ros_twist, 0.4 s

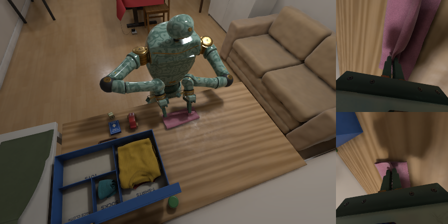R 516 -178 800, 57 7 -82, -82 2 -57, 4. L 532 -6 800, 56 -7 -82, -83 -2 -56, 5. Base. Camera 1031 -356 1677, -51 20 -84, 31 95 4

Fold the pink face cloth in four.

right_twist: {linear: {x: -0.009, y: -0.001, z: -0.017}, angular: {x: 0.00, y: -0.03, z: 0.00}}
right_gripper: {position: 0.002}
left_twist: {linear: {x: -0.005, y: 0.000, z: -0.018}, angular: {x: -0.01, y: -0.03, z: 0.00}}
left_gripper: {position: 0.004}
cmd_vel: {linear: {x: 0.000, y: 0.000}, angular: {z: 0.000}}
